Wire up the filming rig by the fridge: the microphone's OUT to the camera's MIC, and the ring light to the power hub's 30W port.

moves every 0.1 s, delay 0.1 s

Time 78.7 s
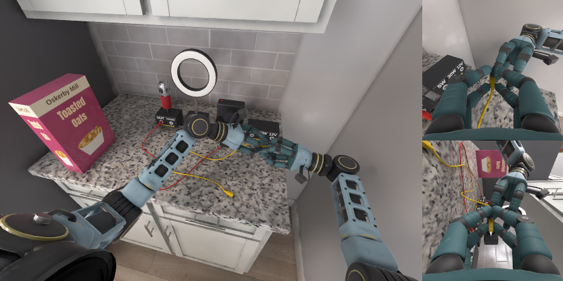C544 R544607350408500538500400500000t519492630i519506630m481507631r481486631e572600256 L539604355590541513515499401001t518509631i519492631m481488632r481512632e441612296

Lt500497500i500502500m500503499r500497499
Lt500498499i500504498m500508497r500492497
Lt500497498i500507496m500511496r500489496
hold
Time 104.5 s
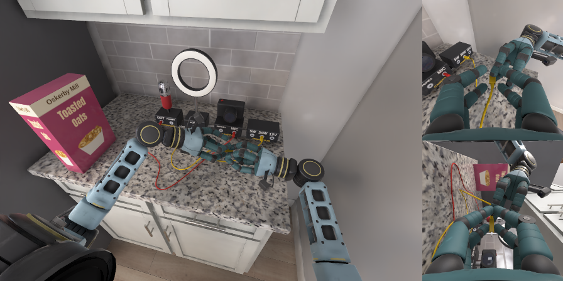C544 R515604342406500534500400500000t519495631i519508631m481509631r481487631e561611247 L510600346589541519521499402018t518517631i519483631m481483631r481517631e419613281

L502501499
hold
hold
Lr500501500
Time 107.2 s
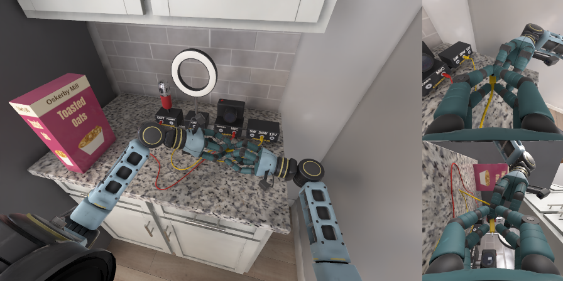C544 R515604342406500534500400500013t519485631i519514631m481514631r481485631e561611247 L510601346589541519521499402000t518507630i519496631m481491631r481509631e420613281

Rt500499500i500502500m500504500r500499500
Ri500500499
R503499497t500501500i500499500m500504501
R507499496
R515499493
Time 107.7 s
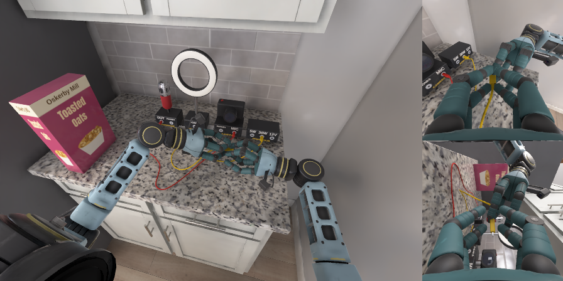C544 R515605342406500534500400500020t519481631i519518631m481517630r481482631e562611247 L510600346589540519521499402000t518507630i519496631m481491631r481509631e420613281

R524499490m500504501
R532500487m500502501 L500499500
R537499485m500499500 L498498503500497499500
R535500488500501499500 L493498509500493499500
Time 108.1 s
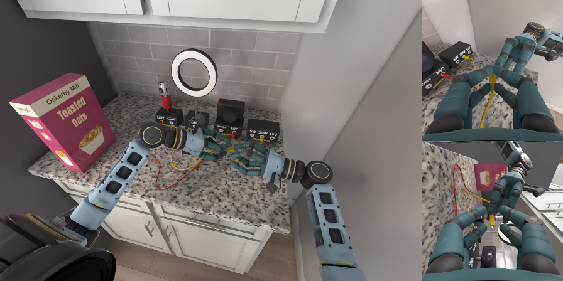C544 R522604339406500534500400500020t519482631i519518631m481521632r481482631e565612244 L510601346589540519521499402000t518507630i519496631m481491631r481509631e420613281

R529500496500503498500 L488498515500488500500e502503494
R519501509500506496500 L483499523501483500500
R510501525500510494500 L479500529501479501500
R504502539500515492500 L477503534501476501500
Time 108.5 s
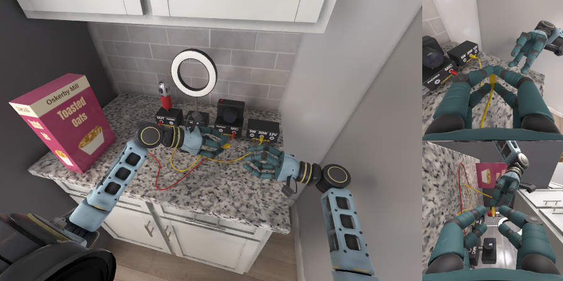C544 R530605338407502536498400500020t519482631i519518631m481519631r481482631e568613243 L507600351587540528531499405000t518507630i519496631m481491631r481509631e420614280

R500503552499519490500 L475505536500474500500
R499503556499521489500 L474509537500473500500
R498503555499521489500 L474512537500472500500
R498502547499518490500 L474516537500472501500
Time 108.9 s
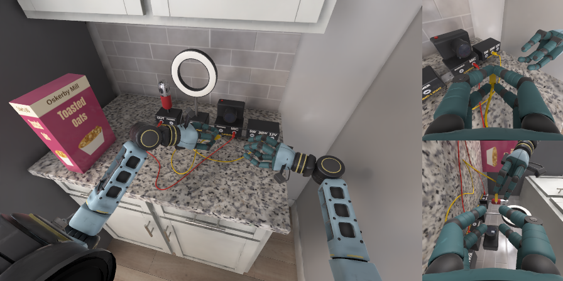C544 R531606352414510551490401502020t519482631i519518631m481519631r481482631e567609249 L500602362578540549554499416000t518507630i519496631m481491631r481509631e421615278

R499501536500514492500 L475519537501472501500
R500500524500510494500 L475523537501472501500
L475527537501472501500
L475531537500472500500
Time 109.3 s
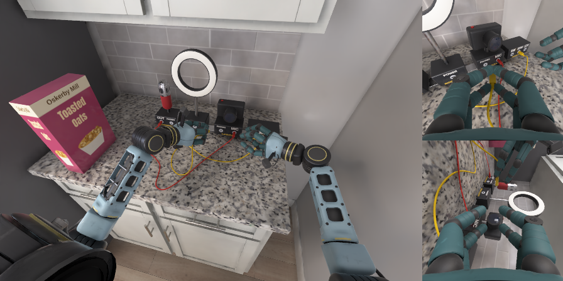C544 R531607365425518563481402505020t519482631i519518631m481519631r481482631e566604254 L492607374560541569575499434000t518507630i519496631m481491631r481509631e426618275

L475534537500472501500
R500499499 L477535535500474501500
L479535532500476501500
L483531527500480501500
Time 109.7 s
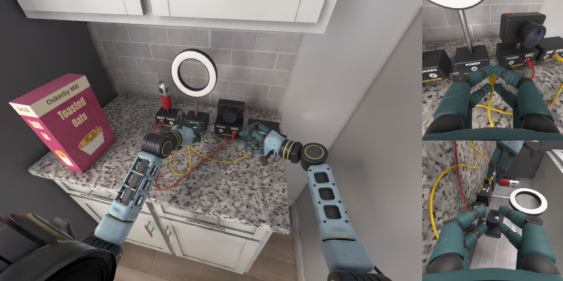C544 R531607367427519565480402506020t519482631i519518631m481519631r481482631e565604255 L483617386539541583591499458000t518507630i519496631m481491631r481509631e436622274

L487524520501484501500
L492516513501489501500
hold
L499503502500497500500
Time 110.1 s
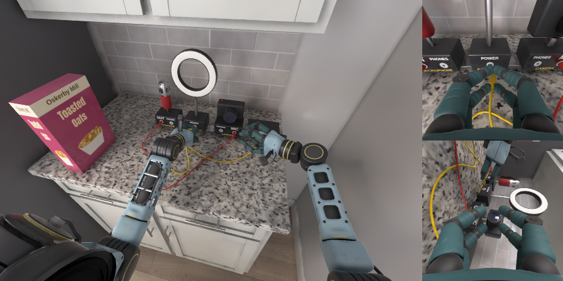C544 R531607367427519565480402506020t519482631i519518631m481519631r481482631e565604255 L478626394522541589597500476000t518507630i519496631m481491631r481509631e446623274

hold
L500500499
hold
hold
hold
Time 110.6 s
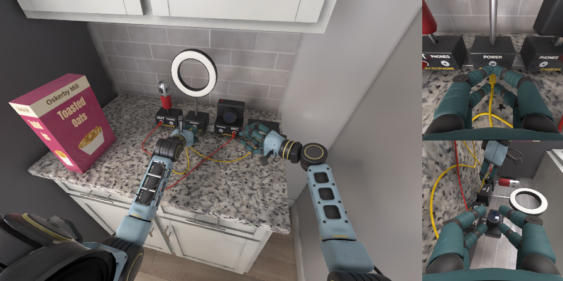C544 R531607367427519565480402506020t519482631i519518631m481519631r481482631e565604255 L477627395521541589597500478000t518507630i519496631m481491631r481509631e446623274

L501499500
L502499502
L502499505499500501500
L503498508499501501500
L503499510
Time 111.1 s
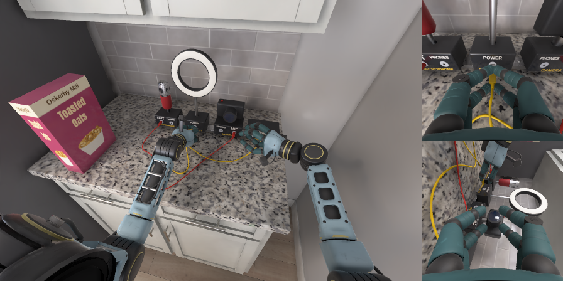C544 R531607367427519565480402506020t519482631i519518631m481519631r481482631e565604255 L478627396520542589597500477000t518507630i519496631m481491631r481509631e447622276

L503499511499501501500
L503499509
L502499508
L502498506499500500500
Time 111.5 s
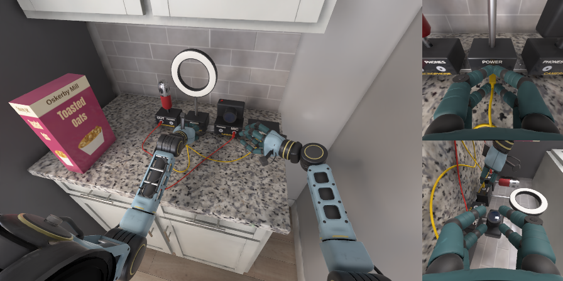C544 R531607367427519565480402506020t519482631i519518631m481519631r481482631e565604255 L479627399521543588597501477000t518507630i519496631m481491631r481509631e447621278

L501499504
L501498503
L501499502
hold
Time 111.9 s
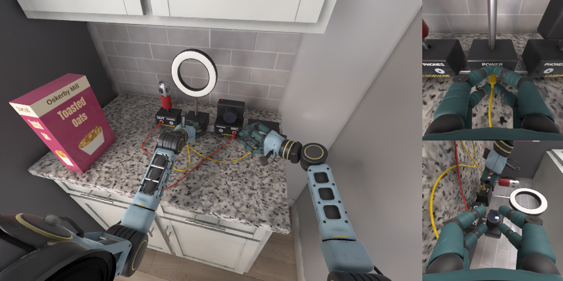C544 R531607367427519565480402506020t519482631i519518631m481519631r481482631e565604255 L479627401521544588597500477000t518507630i519496631m481491631r481509631e448621281

hold
hold
L501499502
L501499503
L502499504
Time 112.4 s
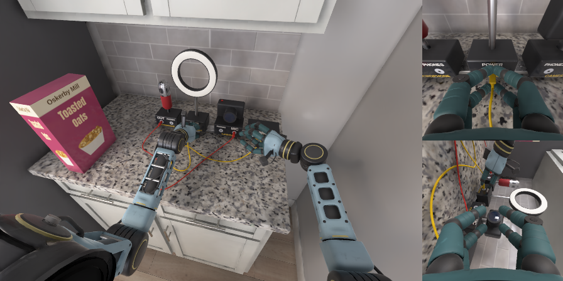C544 R531607367427519565480402506020t519482631i519518631m481519631r481482631e565604255 L479627401521544587597500477000t518507630i519496631m481491631r481509631e448621281

L502500505
L502500507
L502499508
L503499509m500512495
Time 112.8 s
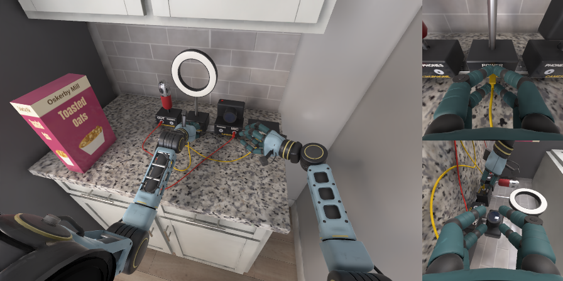C544 R531607367427519565480402505020t519482631i519518631m481519631r481482631e565604256 L479627402521544587597500477000t518507630i519496631m481492630r481509631e449620282

L503499508
L503500508
L503500509
hold
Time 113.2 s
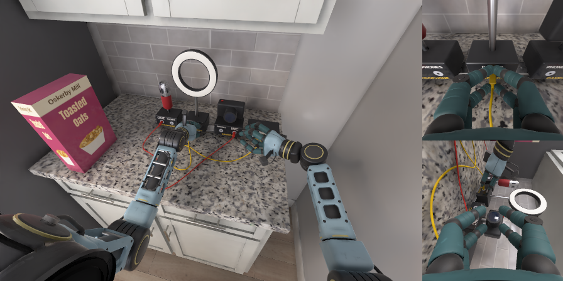C544 R531607368427519565480402505020t519482631i519518631m481519631r481482631e565603256 L480627404521544587597501477000t518507630i519496631m481492630r481509630e449620284

Lm500512495
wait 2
L502499507
L502499505
L501499503
L501499500
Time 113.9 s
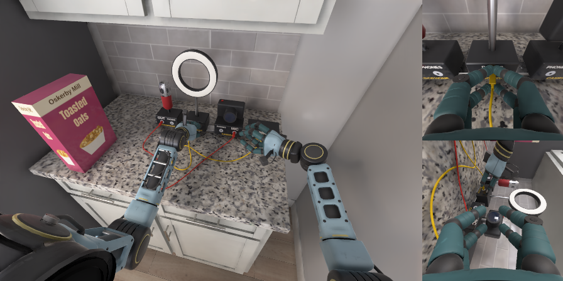C543 R531607368427519565480402505020t519482631i519518631m481519631r481482631e565603257 L480627404521545587597501477000t518507630i519496631m481492630r481509630e450620285

L500499499e495501497
L500499498
L500499497
Lr500488495
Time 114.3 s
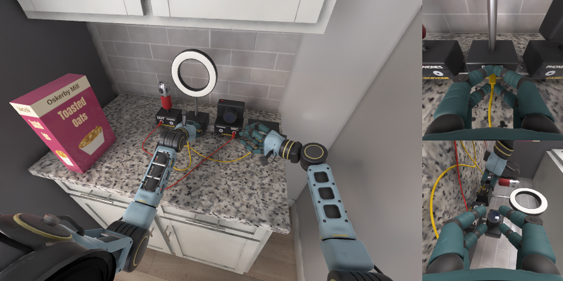C544 R531607367427519565480402506020t519482631i519518631m481519631r481482631e565603255 L479627403521544587597501477000t518507630i519496631m481491630r481509630e448620282

Lt500497498i500506496m500507497r500493497
Lt500504500i500496499m500499499r500501499
Lt500509501i500488501m500493501r500507501
Lt500509501i500488501m500492501r500508501
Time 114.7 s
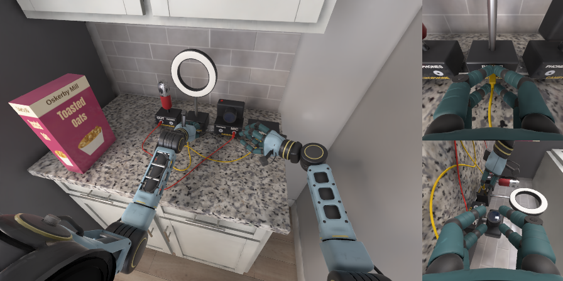C544 R531607367427519565480402506020t519482631i519518631m481519631r481482631e565604255 L479627402521544588597501477000t518508630i519495630m481491630r481509630e448620282

Lm500492501r500508501
Lm500496500r500504500
hold
L500498498
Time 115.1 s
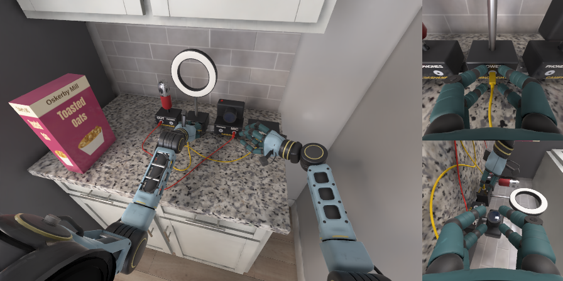C544 R531607367427519565480402506020t519482631i519518631m481519631r481482631e565604255 L479627402521543588597500477017t518517631i519483631m481483631r481517631e447620281

L500496497
L499493494
L498488489
L496483481
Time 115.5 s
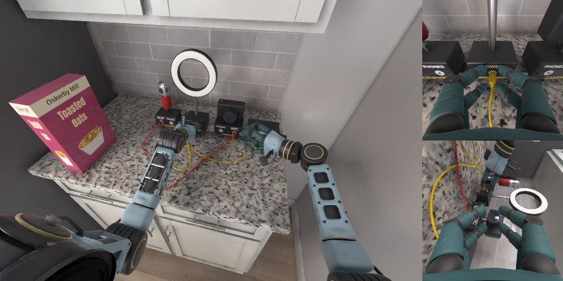C544 R531607367427519565480402506020t519482631i519518631m481519631r481482631e565604255 L479626401521543588597500477018t518517631i519483631m481483631r481517631e447620281

L494476471
L492471462
L491470457
L491472457
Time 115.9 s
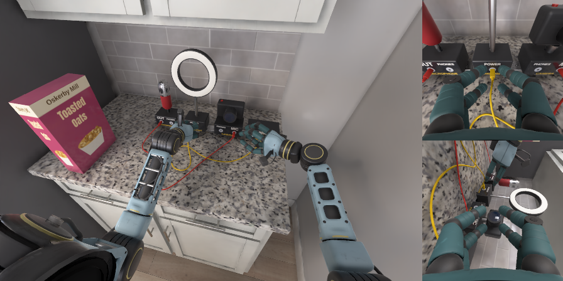C544 R531607367427519565480402506020t519482631i519518631m481519631r481482631e565604255 L477619393521543588597500477018t518517631i519483631m481483631r481517631e446622277

L493477463
L494483472e492503485
L497490483
L498495491
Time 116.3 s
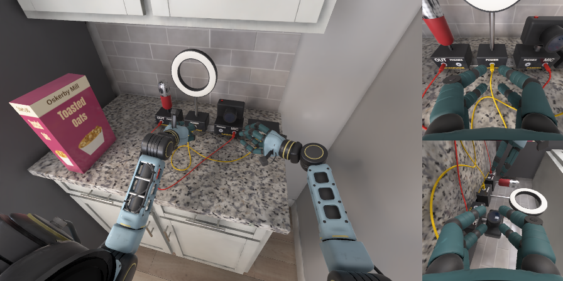C544 R531607367427519565480402506020t519482631i519518631m481519631r481482631e565604255 L475612382521543588597500477018t518517631i519483631m481483631r481517631e443624269

hold
hold
hold
R506500498500501499500 L506499498500501500500
R514501498500501497500 L514499497499503499500
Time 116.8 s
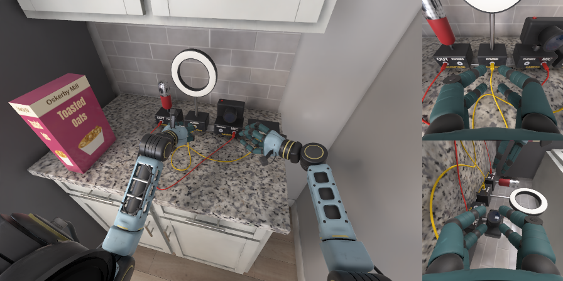C544 R531607367427519565480402506020t519482631i519518631m481519631r481482631e565604255 L474612381521543588597500477018t518517631i519483631m481483631r481517631e443624268

R528502497500502494500 L527500497496505498500
R542503497501502490500 L540500495494508497500
R556505496501503486500 L553501494492510496500
R566506495501503484500 L563501491491512496500
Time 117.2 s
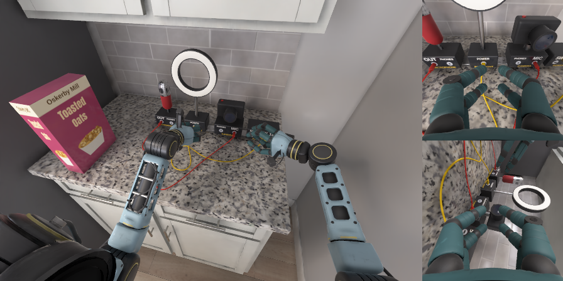C544 R541608367430525567472404506020t519482631i519518631m481519631r481482631e570603254 L485612381528547584595497470018t518517631i519483631m481483631r481517631e447623271

R572506495501503482500 L568501489490513496500e525494521
R574506494501503481500 L571500486489513497500e528493521
R576506495501504481500 L571500484489512499500e530491520
R575506495501504481500 L571501482490511501500e534490518
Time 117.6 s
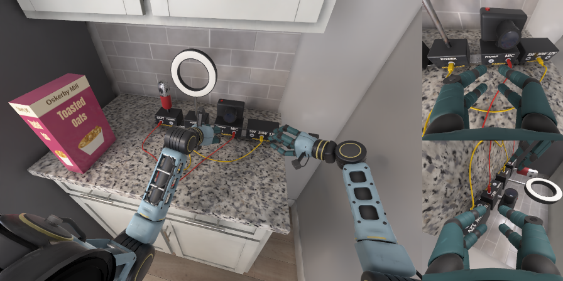C544 R560611366437535569456410506020t519482631i519518631m481519631r481482631e577601253 L503613378538553575591490460018t518517631i519483631m481483631r481517631e452622275

R570506495501504482500 L571502482491509503500e536488516
R562504495501503484500 L571504482492506505500e538487514
R548504496501502487500 L569507485495502507500
R535502496501502491500 L566510490499498508500
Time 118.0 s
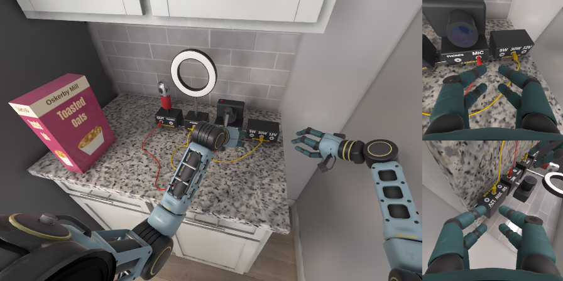C544 R581613365447545572441419506020t519482631i519518631m481519631r481482631e586596253 L524614373543562566588489454018t518517631i519483631m481483631r481517631e463619280

R520501497500501494500 L560512498505494508500
R510500498500501497500 L554513505510490506500
L544512511515488503500e524486507
L535510516518486499500e515487510
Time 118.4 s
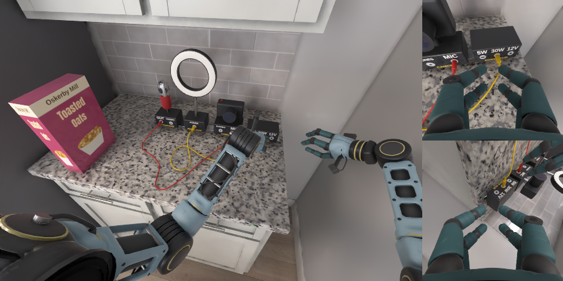C544 R589614365450548572436423507020t519482631i519518631m481519631r481482631e589593253 L544619373531561573592499461018t518517631i519483631m481483631r481518631e476613282

L524508519518487497500e510489511
L516507520517488495500e509490509
L510507518514491494500
L506508515511493495500
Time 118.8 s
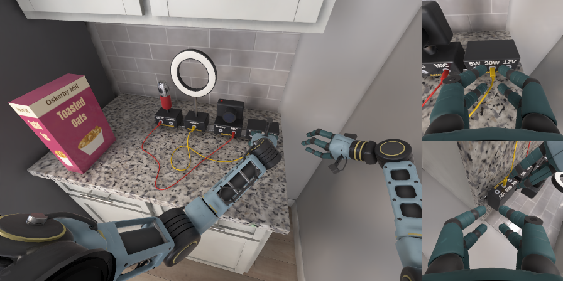C544 R589614365451548573436423507020t519482631i519518631m481519631r481482631e589593253 L550621379523548585596502473018t518517631i519483631m481483631r481518631e479611285

L504510512
L502511510
L501510508
L500509507
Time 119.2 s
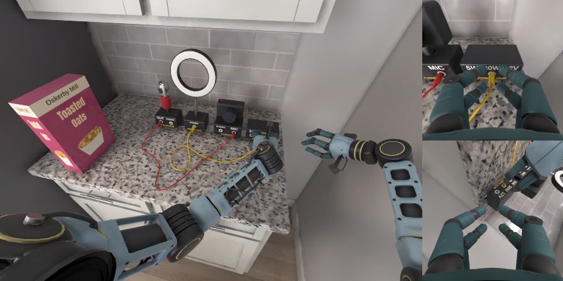C544 R589614365450548573436423507020t519482631i519518631m481519631r481482631e589593253 L552624383520541589597501478018t518517631i519483631m481483631r481518631e481609286

L500507505
L499505504
hold
hold
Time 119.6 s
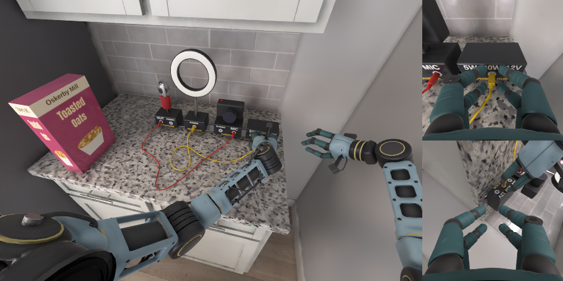C544 R589614365450548573436423507020t519482631i519518631m481519631r481482631e589593253 L553626385520540589597501478018t518517631i519483631m481483631r481518631e481608287

hold
L499500499
Lt500495500i500505500m500504500r500496500
hold
Lt500495500i500505500m500504500r500496500
Lt500495500i500505500m500504500r500496500
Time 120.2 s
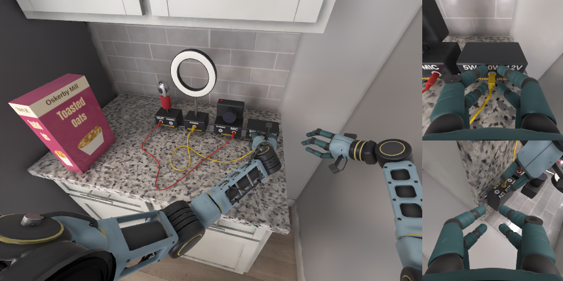C544 R589614365450548573436423507020t519482631i519518631m481519631r481482631e589593253 L553627385520540589597501478011t518514631i519486631m481485631r481515631e481608288

Lt500495500i500505500m500505500r500496500
Lt500495500i500505500r500496500
Lt500495500i500505500m500499500r500496500
Li500505500r500498500
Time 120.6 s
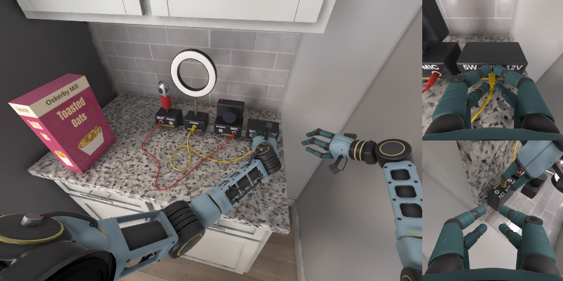C544 R589614365450548573436423507020t519482631i519518631m481519631r481482631e589593253 L553627385520540589597501478001t518508631i519491631m481488631r481511631e481608288

Lt500498499i500504498m500506498r500496498
Lt500498498i500504497r500496498
Li500504497
Lm500506498
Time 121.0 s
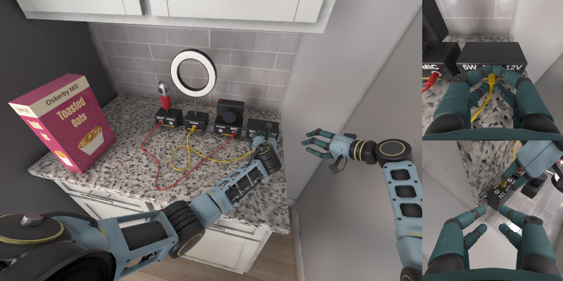C544 R589614365450548573436423507020t519482631i519518631m481519631r481482631e589593253 L553627385520541589597501478000t518506631i519493631m481488631r481509631e481608288

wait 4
R497499499
hold
hold
hold
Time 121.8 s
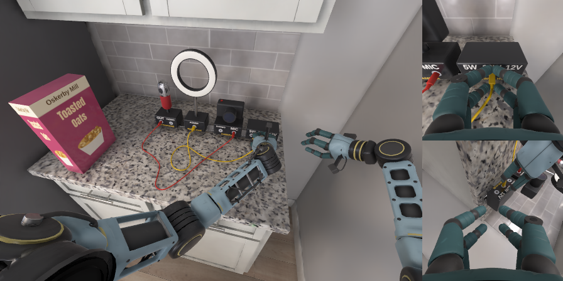C544 R588614365450548573436423507020t519482631i519518631m481519631r481482631e589594253 L553627385520541589597501478000t518506630i519493630m481489631r481509631e481608288

hold
L499499501
L499499502
L500499504
L500499505
L501500507
L501500509
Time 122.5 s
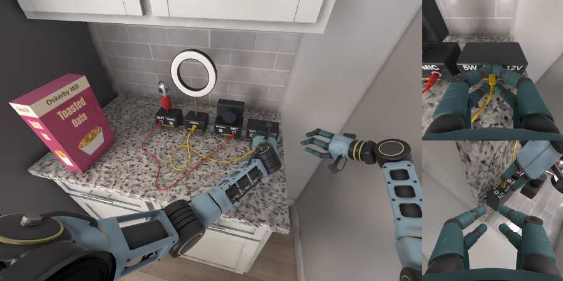C544 R588613365450548573436423507020t519482631i519518631m481519631r481482631e589594253 L553627386520541589597501478000t518506630i519493630m481489631r481509630e482607289

L501500510
L501500510
L501500510
L501501510
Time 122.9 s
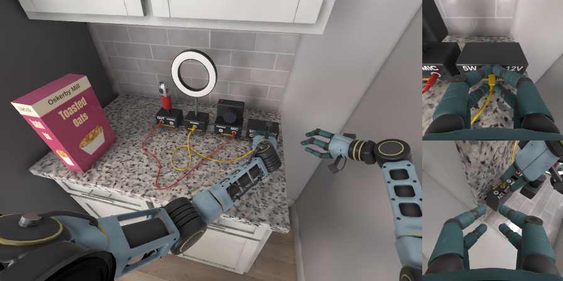C543 R589613365450548573436423507020t519482631i519518631m481519631r481482631e589593255 L553627387520541589597501478000t518506630i519493630m481488631r481509630e483606291

L501501510
hold
hold
L500501507501500499500t500495498i500509496m500514495r500490496
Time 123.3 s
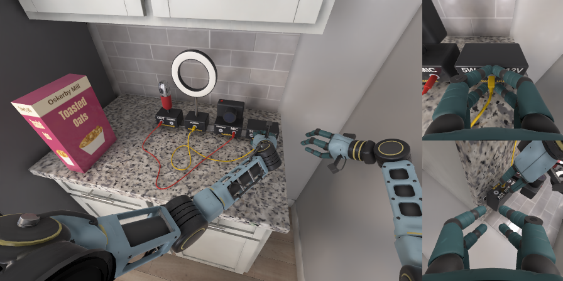C543 R589613366450548573436423507020t519482631i519518631m481519631r481482631e589593255 L554627388520541589597501478000t518506630i519493630m481486631r481511630e483606291

Lt500494498i500510496m500516495r500488496
Lt500493497i500511495m500517494r500487495
Li500512494m500518493r500487494
Lt500492497i500514494m500519492r500485494
Lt500491496i500515493m500520491r500484493
L500501505i500516492m500522490r500483492
L500501504t500490495i500517491m500523489r500482491
L500500502t500489495i500518491m500524489r500481491
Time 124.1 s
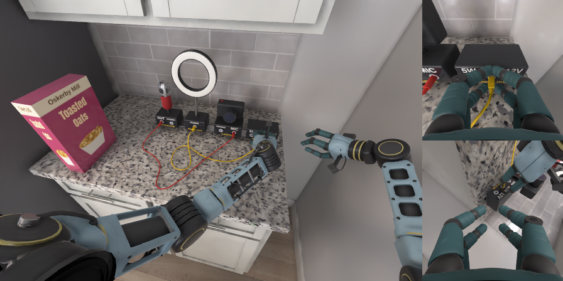C543 R589613366450548573436423507020t519482631i519518631m481519631r481482631e589593255 L554627388520540589597500478000t518505630i519494630m481486632r481510630e483606291

L500499500t500488494i500519490m500525488r500480489
L500499498i500520489m500526487r500479489
Lt500487493i500521488m500527486r500477488
L500499497t500486493i500522487m500528485r500476487
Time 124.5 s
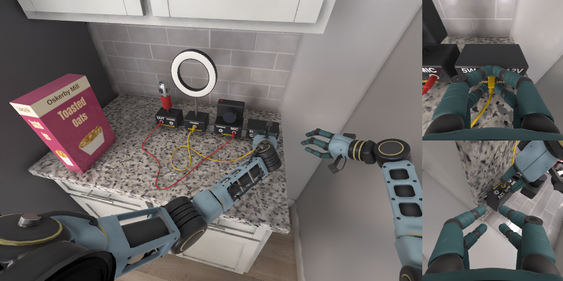C544 R588614365450548573436423507020t519482631i519518631m481519631r481482631e589593254 L554627387520540589597501478000t518505630i519494630m481486631r481510630e483606290

hold
Lt500492495i500515491m500522489r500483491
Lt500503499i500500498m500508496r500497497
Lt500511501i500490501m500498499r500506500
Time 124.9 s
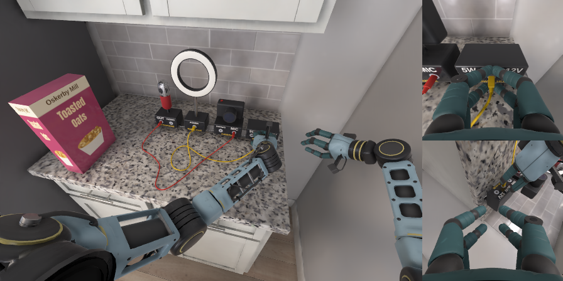C544 R588614365450548573436423507020t519482631i519518631m481519631r481482631e589594253 L553627386520540589597501478000t518505629i519494630m481486631r481510630e483606289

Lt500511502i500489502m500497500r500507501
Lm500497500r500507501
L499499498m500498500r500504501
hold
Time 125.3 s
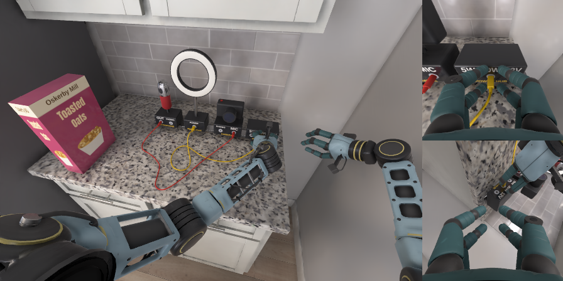C544 R588614365450548573436423507020t519482631i519518631m481519631r481482631e588594253 L554626386520540589597500478016t518517631i519484631m481482631r481517631e482607288

hold
L498497498i500499500m500501500
L497493495
L496488489
L495482481
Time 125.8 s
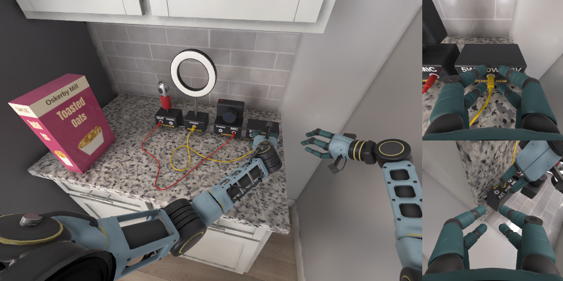C544 R588614365450548573436423507020t519482631i519518631m481519631r481482631e588594253 L553626385520540589597500478017t518517631i519483631m481482631r481517631e482607288

L492477471
L490471463e487516485
L489471458e483516488
L489472457e484514489
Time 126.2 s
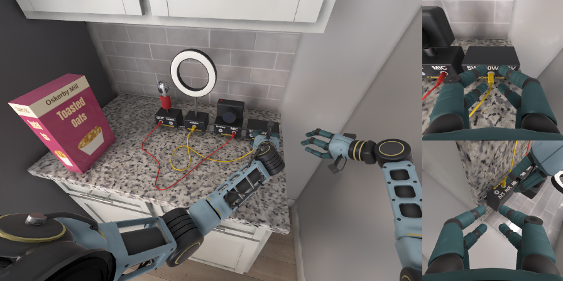C544 R588614365450548572436423507020t519482631i519518631m481519631r481482631e588594253 L551619377521540589597500477017t518517631i519483631m481483631r481517631e478612283

L491478464
L493484472
L495490483
hold
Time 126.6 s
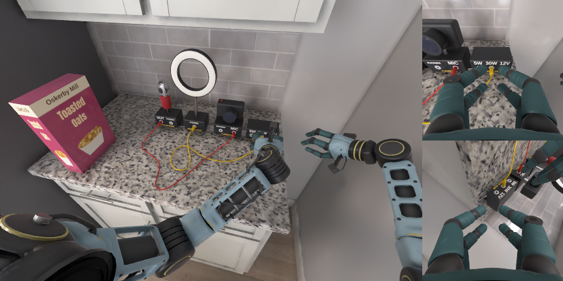C544 R588613365450548572436423507020t519482631i519518631m481519631r481482631e589594253 L549612367521540589597500477017t518517631i519483631m481483631r481517631e475615279

L498498496
hold
hold
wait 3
L498499500
